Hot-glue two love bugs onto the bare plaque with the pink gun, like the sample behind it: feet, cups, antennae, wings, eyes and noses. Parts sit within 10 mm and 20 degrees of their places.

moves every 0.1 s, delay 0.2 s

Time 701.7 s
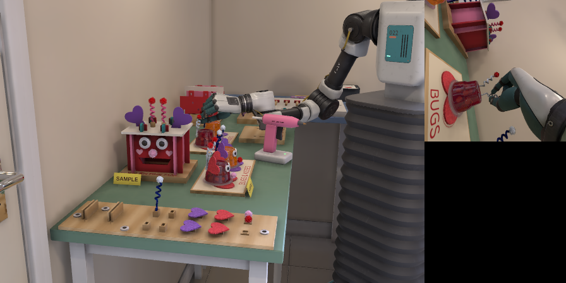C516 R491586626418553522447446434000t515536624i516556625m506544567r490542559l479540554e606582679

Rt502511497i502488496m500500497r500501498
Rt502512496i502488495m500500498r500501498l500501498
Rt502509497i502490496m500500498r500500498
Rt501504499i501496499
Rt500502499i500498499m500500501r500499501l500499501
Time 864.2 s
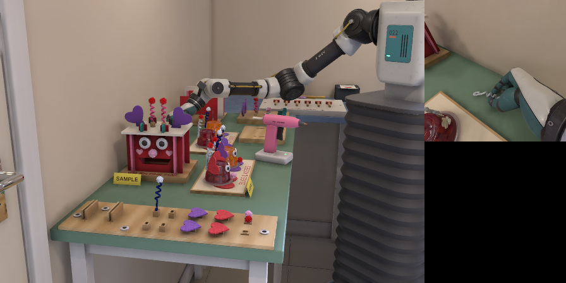C516 R469606638500586450400499498003t515533625i516558626m506544574r490540566l478539560e573564679

R502485499t500509498i501492498m500500497r500500497l501500497
R502495499t501508498i501493498m500500497r500500497l501501497
Rt501507498i501494498m500500497
Rt501505499i501495498m500500497r500500497l500500498
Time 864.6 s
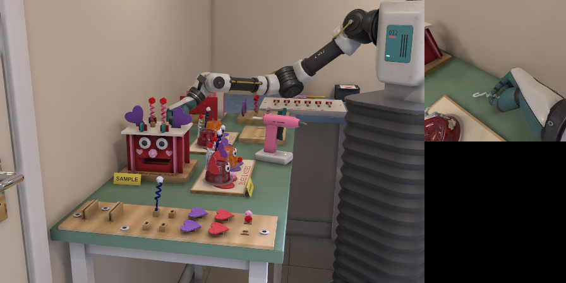C516 R469601638500586450400498498000t515535624i516556626m506544571r490540563l479539556e573562681

R502495498504499503500m500500497r500501498l500501498
R505485493514495509500
R510476488526490517500r500502499
R516472484535488525500t501507498
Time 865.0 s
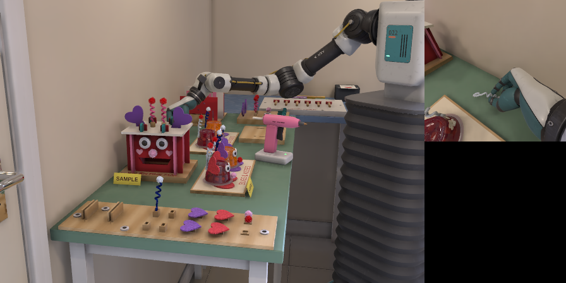C516 R469599637497589455400494496000t515535625i516556625m506544567r490541559l479541553e573562681

R522473484538488531500t501508498i501493498m500500499
R528478486535489535500t501510497i501492497m500501498r499501498l500500499
R531483488531488536500t501510497i502490497l500501498
R534489490527488535500t501511496i502489496m500501498
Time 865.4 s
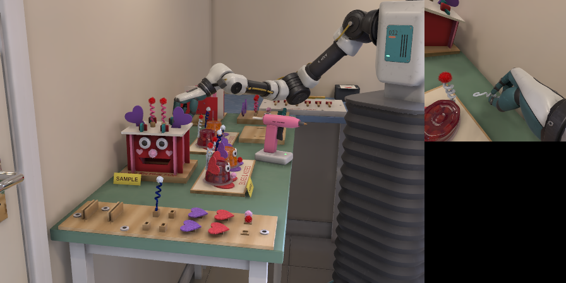C516 R473591634471595492408470475000t515535624i516556625m506544566r490542559l479541553e579568680

R533492491525488531500t501513496i502488496m500500498r500501499
R532495491523488528500t501512496r500501499
R527498489521489524500t501513496
R522502487519491520500
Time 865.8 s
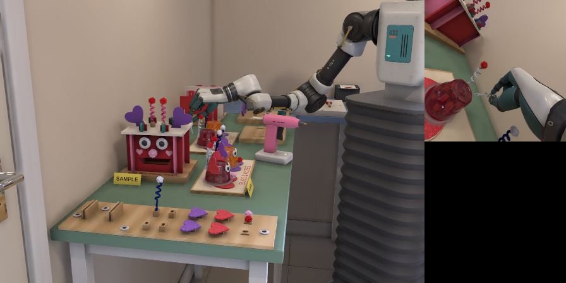C516 R484585632432572515433448448000t515536624i517555625m506545563r490543557l478542551e595576683

R516504488513495513500
R511502490
R507500493501499501500t501510497i501490496
R505499495t501506498i500493498
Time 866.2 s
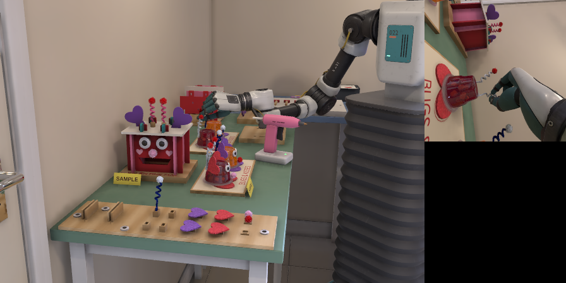C516 R492585627416550521451447431000t515537624i517555625m506545563r490543556l478542551e605580684

Rt501505498i500495498m500500501
Ri501495498m500500502r500499501l500499501
R501498499r500499502
Rt501506499l501499502
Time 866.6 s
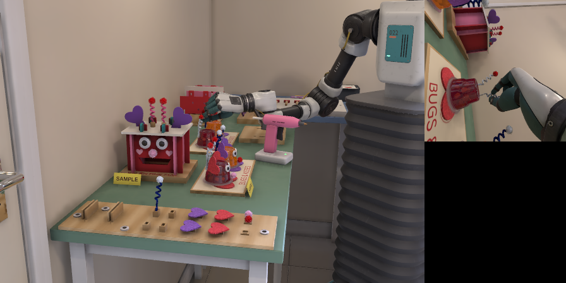C516 R493586626416550520451447431000t515536624i516555625m506545563r490543556l478542551e606580683

hold
hold
hold
R500499499
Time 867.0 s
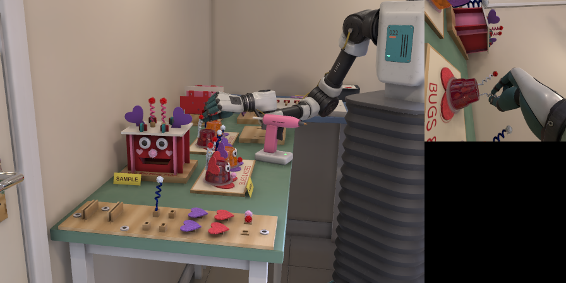C516 R493585626416550520451447431000t515536624i516555625m506545565r490542558l479541553e606580683

hold
hold
hold
R500499499500499499500
R500499499498498497500
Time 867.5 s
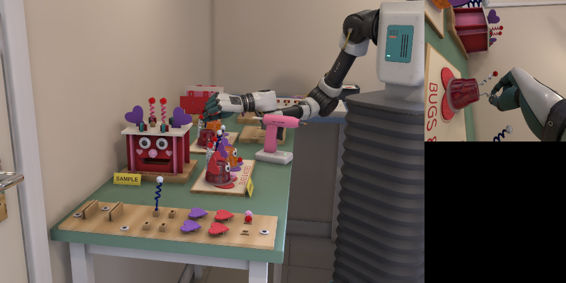C516 R493586626416550520451447431000t515536624i516556625m506545565r490542558l479541553e606580683

R501499500496497495500
R501499500496497495500
R501499500497497496500
R501499499498498497500
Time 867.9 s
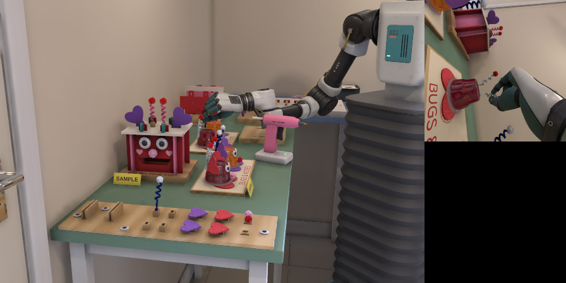C516 R493586626417554517451447431000t515536624i516556625m506545565r490542558l479541553e606579685

R501499499498499498500
R500498499499499499500
R500498499499499499500
hold
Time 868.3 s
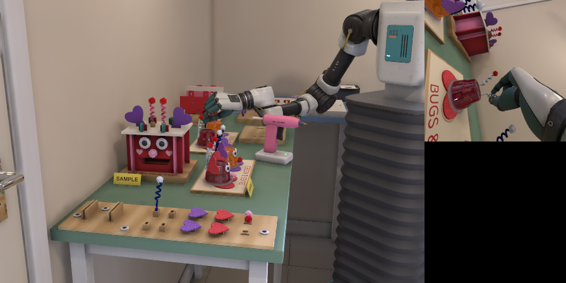C516 R493586627420558513451447431000t515536624i516556625m506545565r490542558l479541553e605578687

R501498499499499499500
R501498499499499499500
R500498499499499498500
hold
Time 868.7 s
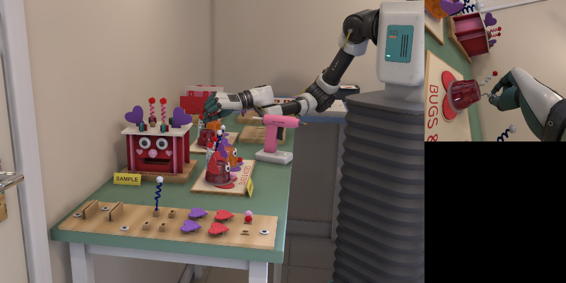C516 R493586627420559511451446431000t515536624i516556625m506545565r490542558l479541553e604577688

hold
R501498499499499499500
hold
R500498499499499499500
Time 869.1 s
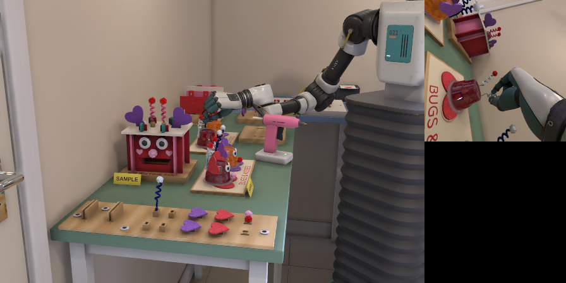C516 R493586627421560510450447431000t515536625i516556625m506545565r490542558l479541553e604576689

R500498499499499499500
hold
R501498499500499499500
R501499499500500498500
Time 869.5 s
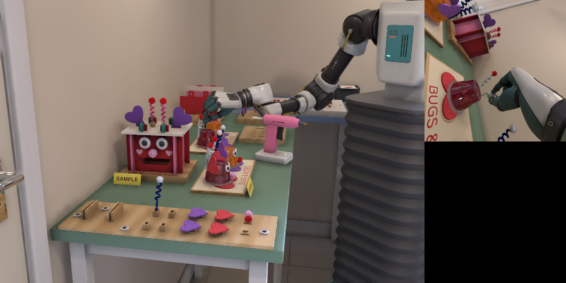C516 R493586627422562508451446432000t515535625i516556625m506545565r490542558l479541553e603575690

R500498499499499498500
hold
R500498499499499499500
R501499499
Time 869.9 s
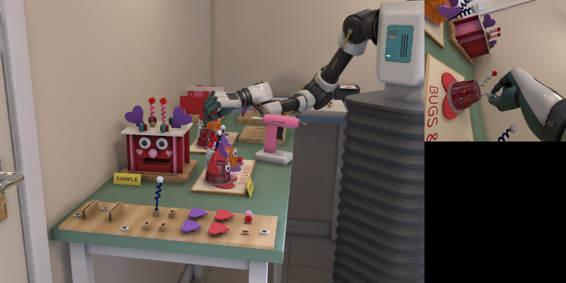C516 R493586627423563507450447432000t515535625i516556625m506545565r490542558l479541553e603575691

R501499499499500499500
R501499499499499499500
hold
R500499499499499499500
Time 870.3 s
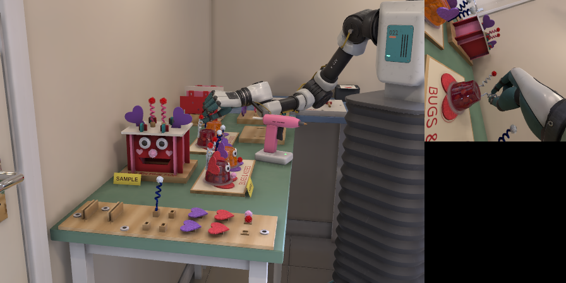C516 R493586627424564506450447432000t515535625i516556625m506545565r490542558l479541553e602574691

hold
R500498499499499498500
hold
R500498499
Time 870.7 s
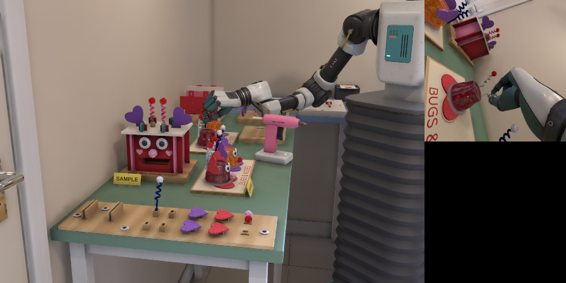C516 R493586627424565504450446432000t515535625i516556625m506545565r490542558l479541553e602573692

R500498499499500499500
R500498499499499499500
R500498499499499499500
R501499499499499499500
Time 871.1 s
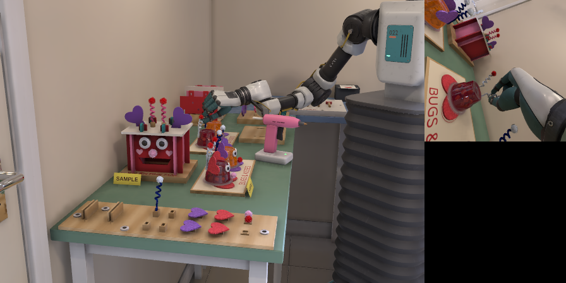C516 R493586627425567503450447432000t515535625i516556625m506545565r490542558l479541553e601572693

hold
R500498498499499498500
R500498498
hold
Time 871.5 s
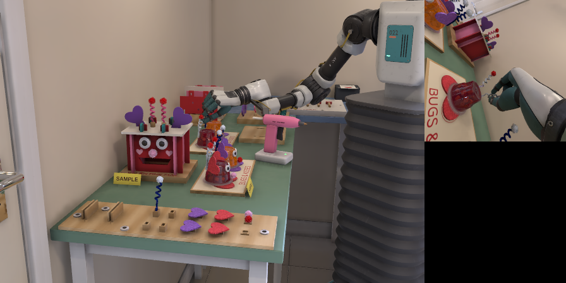C516 R493586627426568501450446432000t515535625i516556625m506545565r490542558l479541553e601571694

R500498499500499499500
R500498499499499499500
R500499499499499499500
R501499499499499499500
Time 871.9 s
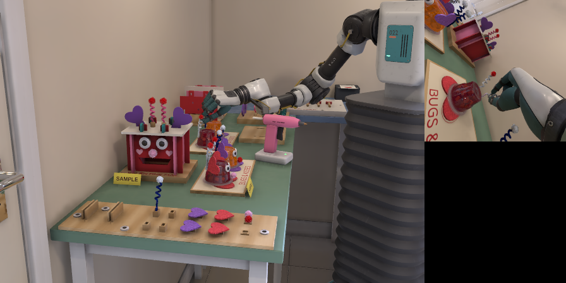C516 R493586627428569500449447432000t515535625i516556625m506545565r490542558l479541553e600570695

hold
R500499499499499499500
R500499499499500499500
R500499499499500498500
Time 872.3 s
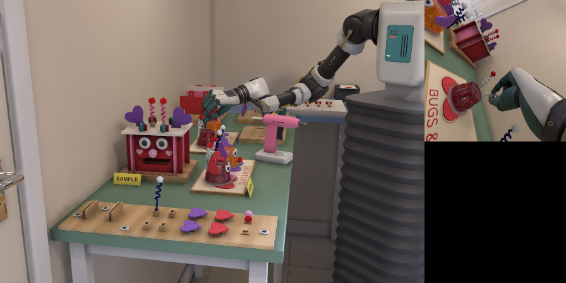C516 R493586627429570498450447432000t515536625i516556625m506545565r490542558l479541553e599569696

hold
R500498499499499499500
R500498499499499499500
Rt501507498i501493498
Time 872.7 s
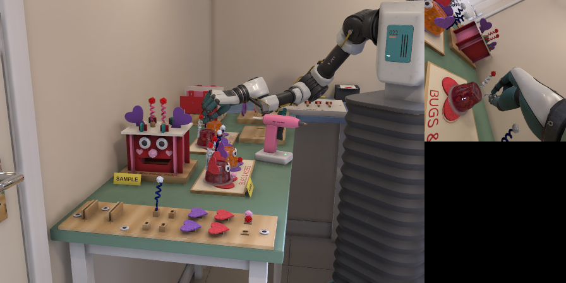C516 R493586627430571497449447433000t515536625i516556625m506545565r490542558l479541553e599568697

R501498499500499499500
R501498499499499499500r500500499l500500499
Rt501508498i501492498
R500499499l500501499
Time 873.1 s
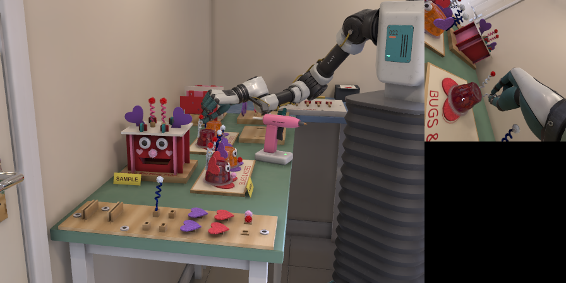C516 R493586627431572495449447432000t515536625i516555625m506545565r490542558l479541553e598566698

Rt501509497i501492497m500500499
Ri501491497r500501499
hold
Rt501509497m500500499r500501499l500500499
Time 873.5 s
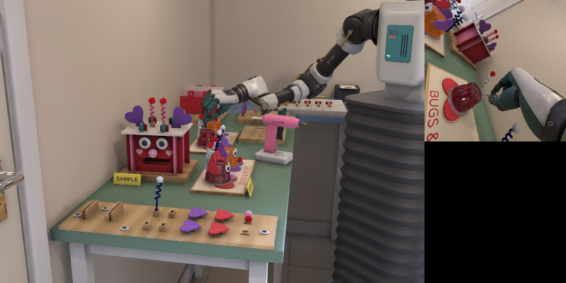C516 R493586627431573494449446433000t515536625i516555626m506545565r490542558l478541552e598566698

hold
Rt501510497i502491496m500500499r500500499
hold
Ri502491497
Ri501490497
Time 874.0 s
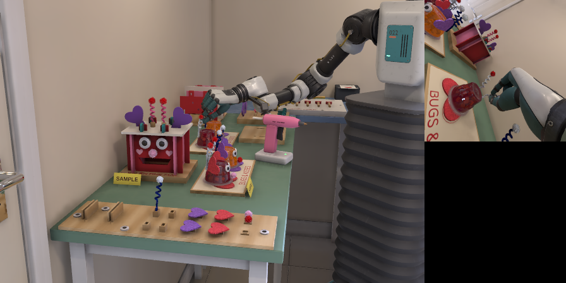C516 R493586627431573494449446433000t515537624i516554625m506545563r490543556l478541551e598566698

Rt501510497
Rt501511497i501489496
R500498499
Rt502512496i502488496
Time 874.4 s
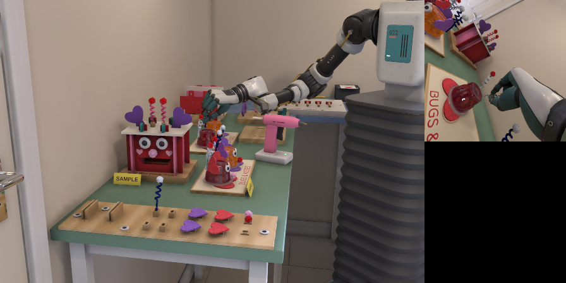C516 R493586627431572494449446433000t515536624i516554626m506545563r490543556l478541551e598566698

Rt502513496
hold
Ri502488495
hold
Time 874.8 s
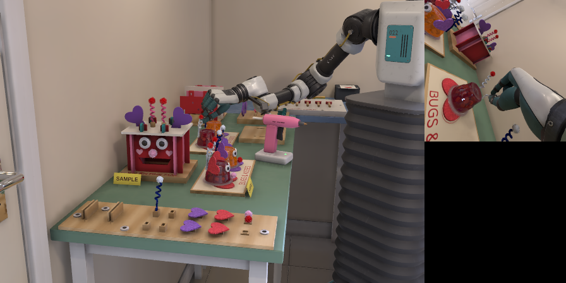C516 R493586627431573494449446433000t514537624i516554626m506545563r490543556l478541551e598566698

Ri502488495
Rt502514495i502488495
hold
hold
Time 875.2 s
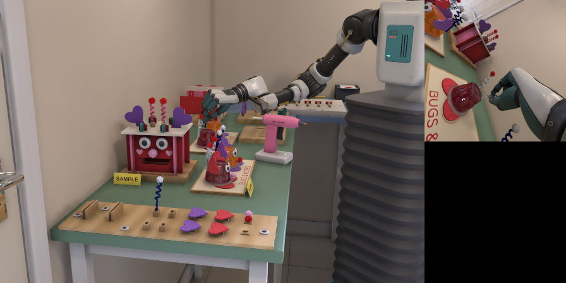C516 R493586627431573494449446433000t514537625i516553625m506545563r490543556l478541551e598566699

hold
R501498499
hold
hold
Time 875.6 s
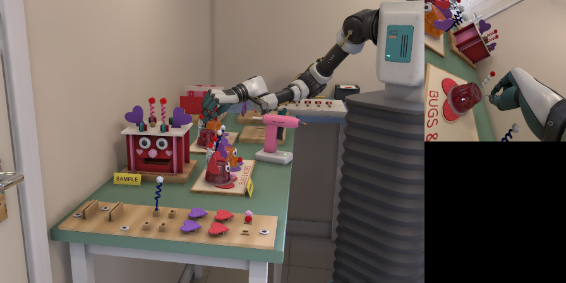C516 R493586627431573494449446433000t514537624i516553625m506545563r490543556l478541551e598566699

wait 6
Rt502511496i502490496
Rt501509497i501491497
R501498498i501492497
Rt501508498i501493498
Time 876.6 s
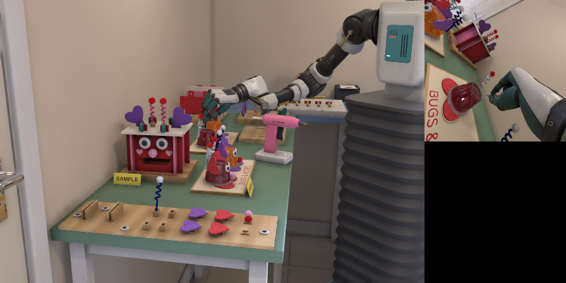C516 R493586627431573494449446433000t515538624i516553625m506545563r490543556l478541551e598565699

R501497499t501507498
Ri501493498m500500501r500500501l501500501
hold
R500498498i501494498
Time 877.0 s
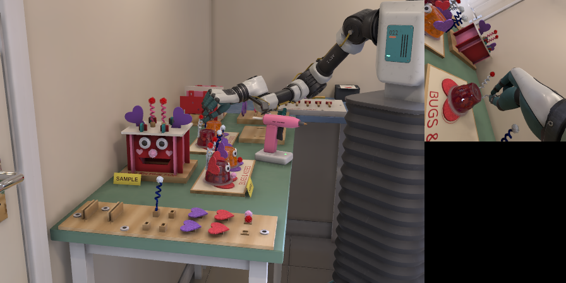C516 R493585627431573494449446433000t514537624i516554626m506545563r490543556l478541551e598565699

Rt501506498m500500501r500499501l500500501
hold
R501498499m500499501
hold
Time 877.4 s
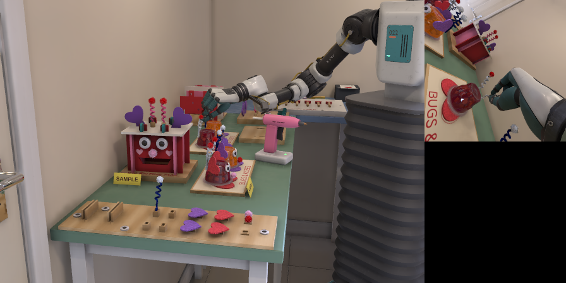C516 R493585627431573494449446433000t514537624i516554626m506545564r490543557l478541552e597565699

Rm500500501
hold
hold
R495499502500500499500
R491499506
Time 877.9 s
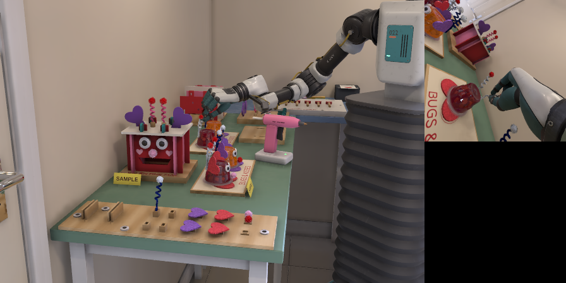C516 R493585627431572494449446433000t514537624i516554626m506544566r490542558l478541552e597565700

R487499507497502496500
R487500506493505492500
R487501505491507489500
R487502505490508488500
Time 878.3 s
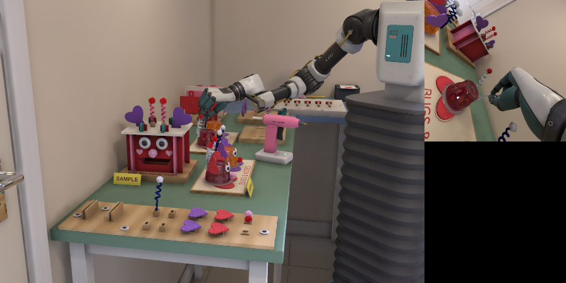C516 R490585629434575493446447435000t514537624i516554626m506544566r490542558l478541552e595563700

R487501504490508488500
R487502504489508487500
R488502505490508487500
R488502505490508487500
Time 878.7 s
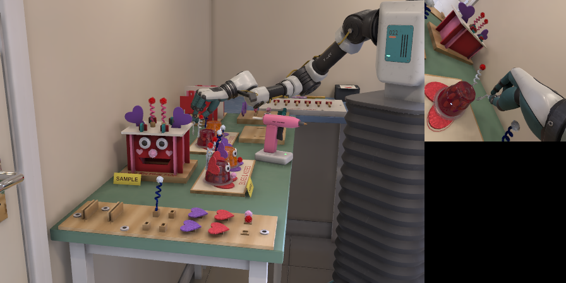C516 R485587631446583489432448448000t514537624i516554626m506544566r490542558l478541552e592563698

R488501505490509488500
R488502505489509488500
R488503505489508487500
R488503505490508487500
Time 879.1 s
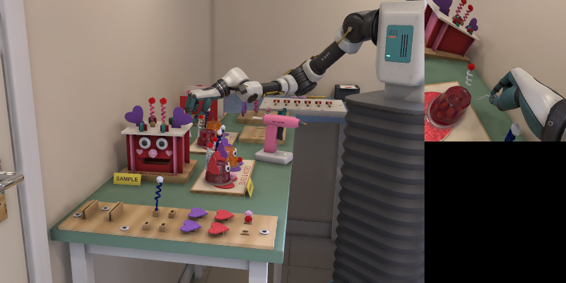C516 R481588633459589482419455463000t514537624i516554626m506545566r490542558l478541552e588563695

R488505505490508487500
R489507505490508488500
R490508505489508488500
R491509505490508488500
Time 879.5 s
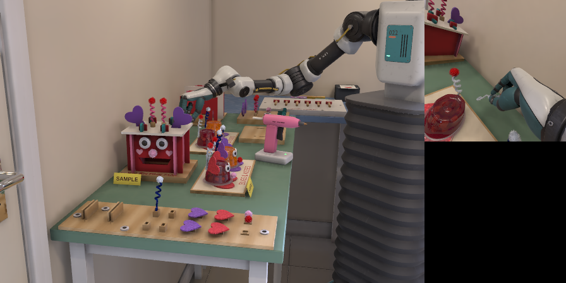C516 R476591635474592472408467479000t514537624i516554626m506545566r490542558l478541552e582562691

R491509505490508487500
R491510505490508487500
R491509506489508487500
R491510506490508488500
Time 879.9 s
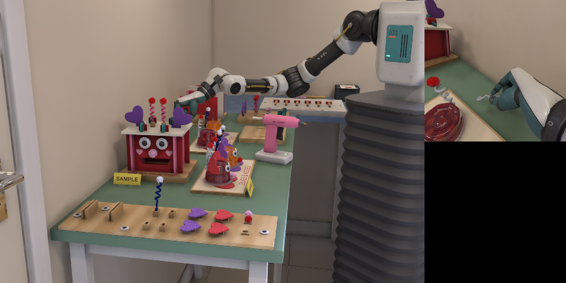C516 R473595636484591462402480491000t514537624i516554626m506545566r490542558l478541552e580563688

R492509505491508489500
R494507503492507491500
R497503501
R500500501498501498500
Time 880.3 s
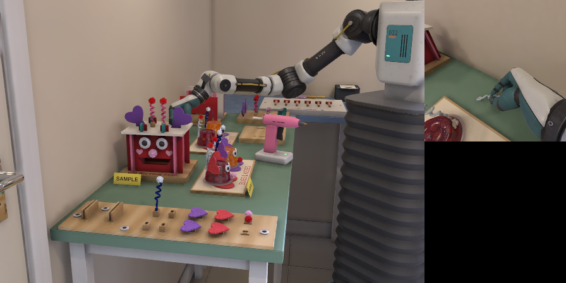C516 R469599638495587451400497504000t514537624i516554626m506545566r490542558l478541552e575563683

R501498500
hold
hold
R501501500
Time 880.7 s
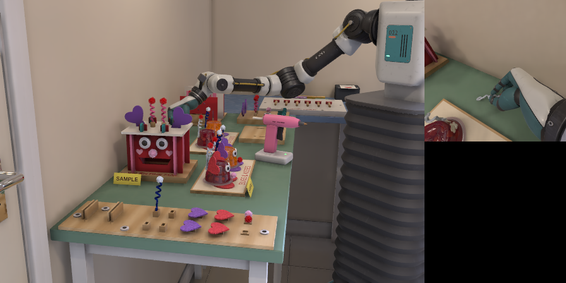C516 R469600638496586449400499505000t514537624i516554626m506545566r490542558l478541552e574562682

R501505500
R501507500
R501507500
R501506500
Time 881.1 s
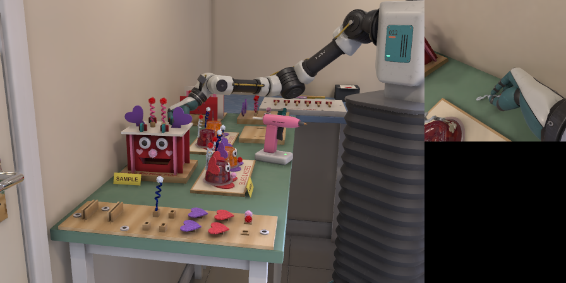C516 R469601638496586449400499505000t514537624i516554626m506545566r490542558l478541552e574563682

R502507500
R501506499r500500501l501499501
R501505500
R501502500i500498499
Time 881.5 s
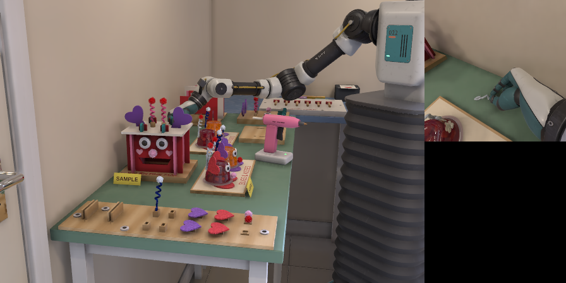C516 R469605639496586449400499505000t515540623i517551625m506545566r490542558l478541552e575564680

Ri500497499m500500501
hold
R500498499500500500500
hold
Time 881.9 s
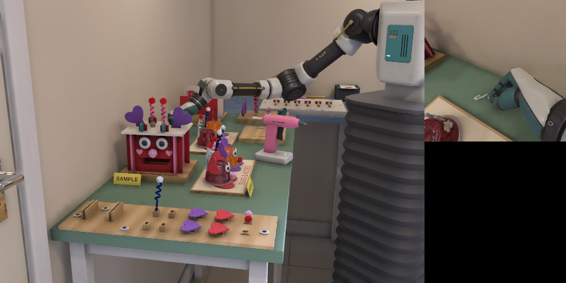C516 R469605639496586449400498505000t515540623i517551625m506544566r490542559l479540553e575564680

R501498499
hold
hold
R501492500
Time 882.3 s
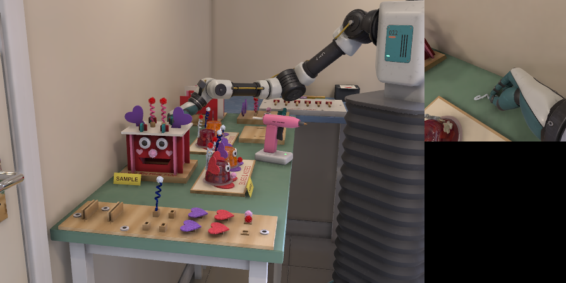C516 R468605639496586449400498505000t515540623i517552625m506544567r490542559l479540553e575564680

R501486500t500498500i500502500m500499502r500500502l500500502
R501477500t500491501i499510501m500499505r500498504l500500503
R502474499t500488501i498514500m500499507r500498504l500499503
R502475499m500499504r500498504l500500502
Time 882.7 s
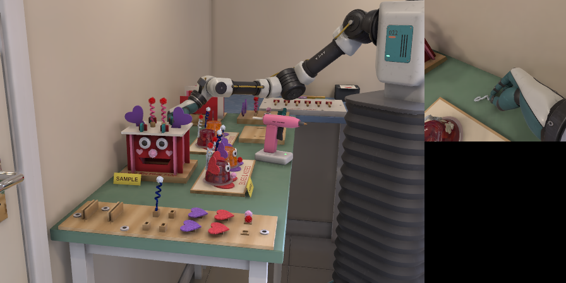C516 R468602639496586449400498505000t515539623i517553625m506544568r490542560l479540554e574564681

R502480499m500500502r500500502l500500502
R501488499m500500501r500500502
R501494500l500500502
hold
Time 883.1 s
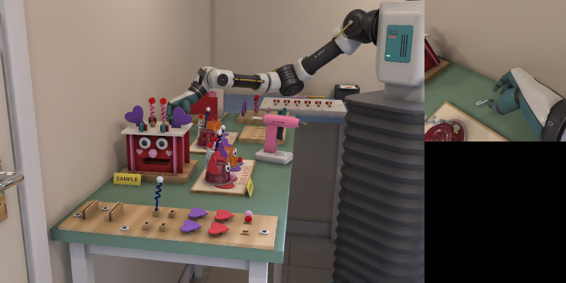C516 R469594639496586449400498505012t515528624i515565625m506543574r490540565l478540558e574560684

Rl501499501
hold
hold
hold
R502498500
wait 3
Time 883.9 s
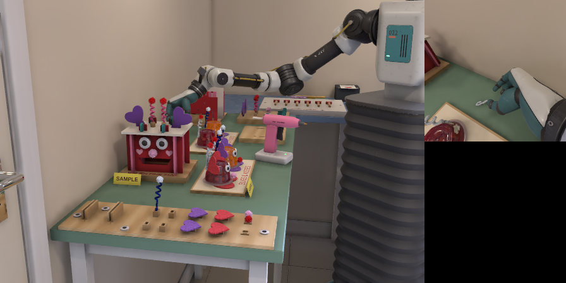C516 R468594639496586449400498505012t515527624i515566625m506543574r490540566l479539559e574560684

R505485495495499498500t500494500i500507500
R510471489489499495500t500482500i500518500
R518456481483497491500t500475500i500525500
R527451474480495488500
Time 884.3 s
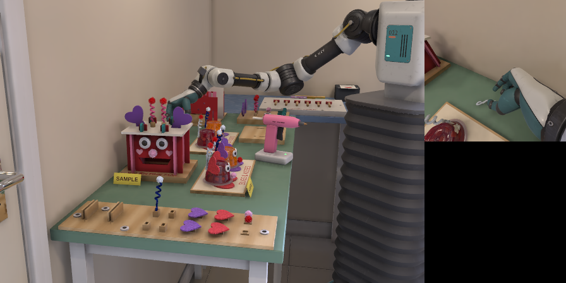C516 R469593638497585447400499505014t515526624i515567625m506543574r490540566l479539559e574559685

R535452469479492485500
R542458466481489483500
R548465466482485483500
R553472467483481485500
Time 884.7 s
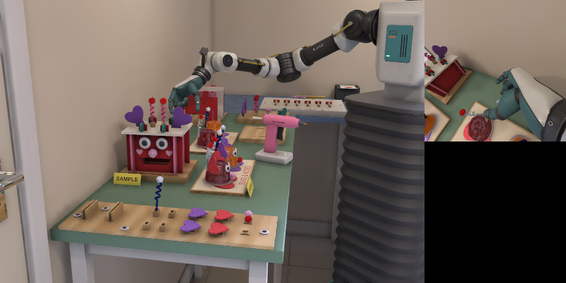C516 R478576629511570429401514498050t515502625i515591625m506543574r490540566l479539559e573548695

R556486471484479491500
R557499475484478498500
R555519481487483504500
R552534484488488506500
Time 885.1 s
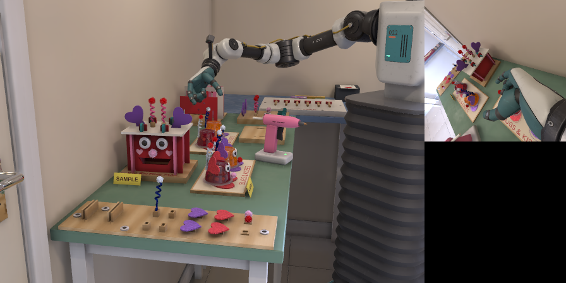C516 R498565616539549422408529472052t515501624i515592625m506543574r490540566l479539559e573536702

R552544482487492504500
R552543478483493501500
R550535471478493500500
R547525466475493500500
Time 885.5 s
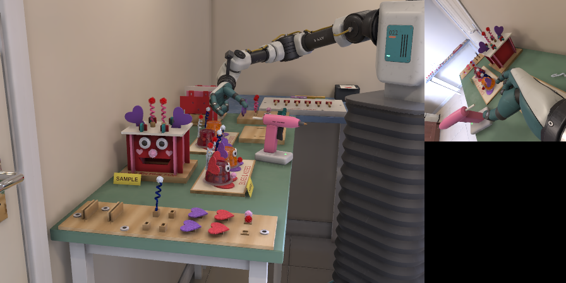C516 R519576610551538423414517452052t515501624i515592625m506543574r490540566l479539559e577533706

R537514468478494500500
R526506476484496500500
R513501487491497500500
hold
